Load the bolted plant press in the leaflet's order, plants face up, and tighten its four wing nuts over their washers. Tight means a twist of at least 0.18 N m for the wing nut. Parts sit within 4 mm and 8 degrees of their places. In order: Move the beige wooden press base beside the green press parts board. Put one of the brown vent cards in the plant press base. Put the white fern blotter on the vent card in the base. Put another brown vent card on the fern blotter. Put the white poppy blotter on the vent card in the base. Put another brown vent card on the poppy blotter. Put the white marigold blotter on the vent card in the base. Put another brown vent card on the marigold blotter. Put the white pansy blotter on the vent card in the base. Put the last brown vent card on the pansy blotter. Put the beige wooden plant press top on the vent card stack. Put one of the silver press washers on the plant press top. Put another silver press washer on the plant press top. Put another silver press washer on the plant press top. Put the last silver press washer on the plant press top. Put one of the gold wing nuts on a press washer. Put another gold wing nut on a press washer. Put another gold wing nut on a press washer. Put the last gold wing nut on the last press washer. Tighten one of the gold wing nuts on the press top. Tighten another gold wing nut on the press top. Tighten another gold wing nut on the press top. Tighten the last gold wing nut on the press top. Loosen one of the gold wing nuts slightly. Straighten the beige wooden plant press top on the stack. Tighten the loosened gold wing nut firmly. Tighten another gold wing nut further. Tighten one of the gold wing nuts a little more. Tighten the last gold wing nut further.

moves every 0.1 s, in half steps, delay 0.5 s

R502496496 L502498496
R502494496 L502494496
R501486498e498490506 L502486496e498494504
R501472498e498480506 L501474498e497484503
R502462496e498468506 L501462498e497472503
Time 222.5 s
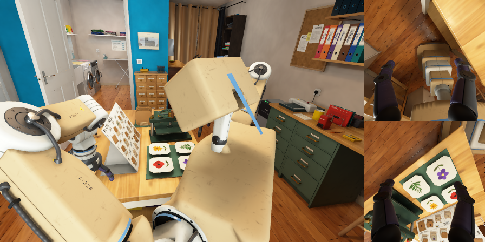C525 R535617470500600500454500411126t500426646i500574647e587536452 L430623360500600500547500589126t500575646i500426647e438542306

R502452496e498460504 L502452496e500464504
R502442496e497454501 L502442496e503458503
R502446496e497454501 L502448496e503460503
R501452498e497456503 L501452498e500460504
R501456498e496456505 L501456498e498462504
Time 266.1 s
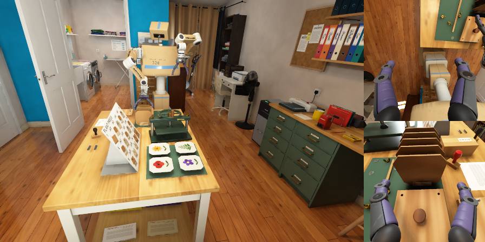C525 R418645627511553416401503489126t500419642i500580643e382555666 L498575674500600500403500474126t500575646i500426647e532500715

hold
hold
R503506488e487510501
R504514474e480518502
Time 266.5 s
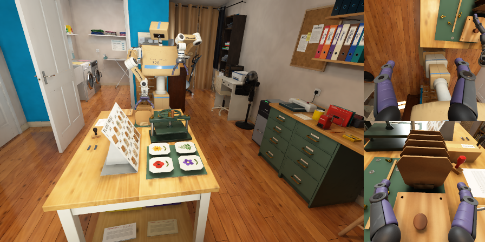C525 R420646626513550414401500485126t500419642i500580643e386556667 L498575674500600500403500474126t500575646i500426647e532500715

R504520463e481524505
R507520462499500497500e495524507
R507518468e501522507
R505514478t500508504i500493503e504516506
R503506488500498500500t500514504i500487503e498510504
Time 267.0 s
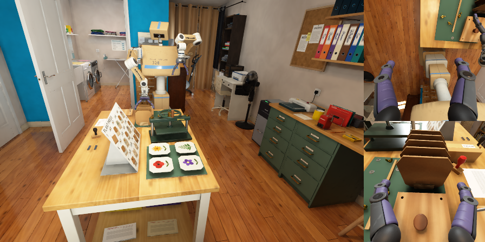C525 R420646625513550414401500485126t500419642i500580643e385557667 L498575674500600500403500474126t500575646i500426647e532500715

R500502496t500510503i500495502
Rt500502502i500495503
Rt500504503i500488505
Rt500509504i500480506
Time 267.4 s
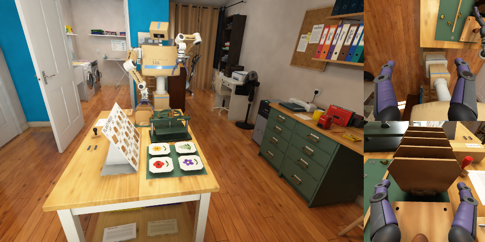C525 R421651617512549414401501486126t500419642i500580643e382562668 L498575674500600500403500474126t500575646i500426647e532500715

Ri500483505
Rt500512503i500482504
hold
hold
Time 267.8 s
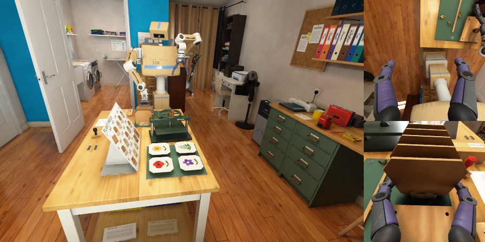C525 R421652615513549414401501485126t500428646i500573646e382563668 L498575674500600500403500474126t500575646i500426647e532500715

hold
R501494503
R501486503e487500499
R499466502501502498500e470488494
R497448503502504494500e454474490
R489444506507512477500e444470490
R480450511515522459500
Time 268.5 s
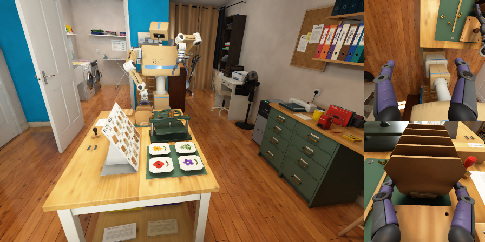C525 R421652615513549414401501485126t500429647i500571647e382563668 L498575674500600500403500474126t500575646i500426647e532500715

R472460515521532444500
R468468515525536439500
R467478517528542438500
R467482517527546440500
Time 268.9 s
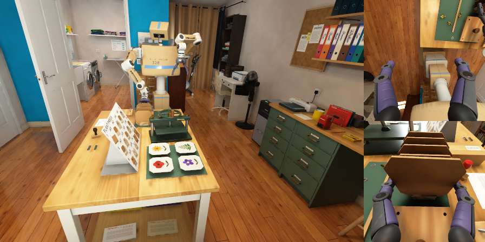C525 R421647615513550415401502486126t500429647i500571647e377560667 L498575674500600500403500474126t500575646i500426647e532500715

R467484517528548442500
R467486517529550445500
R467488517528554447500
R469490518527558450500
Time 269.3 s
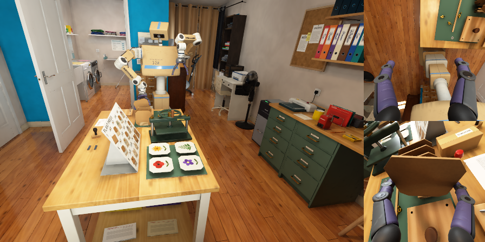C525 R415638618515558420410541513126t500429647i500571647e356557669 L498575674500600500403500474126t500575646i500426647e532500715

R471490518525560454500
R472492516526560459500
R481496509516538476500
R494498504506516490500
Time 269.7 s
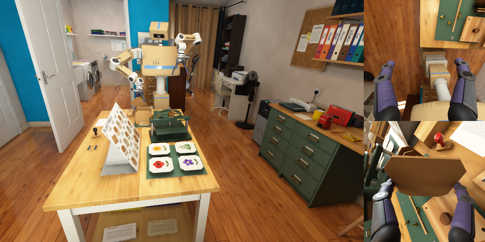C525 R409636621514566427438564546126t500429647i500571647e345561674 L498575674500600500403500474126t500575646i500426647e532500715

R501498503
hold
R500496504502506501500
R490496509510528487500e514500493
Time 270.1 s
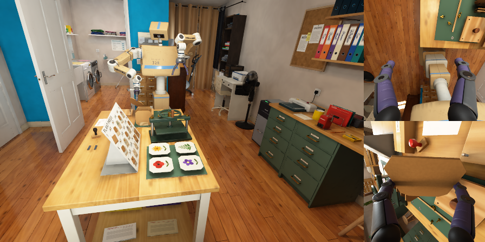C525 R402635624509576436491565576126t500429647i500571647e340566678 L498575674500600500403500474126t500575646i500426647e532500715

R479494513516552472500
R472494515518566466500
R472498516517570468500
R472498516517574470500e524488479
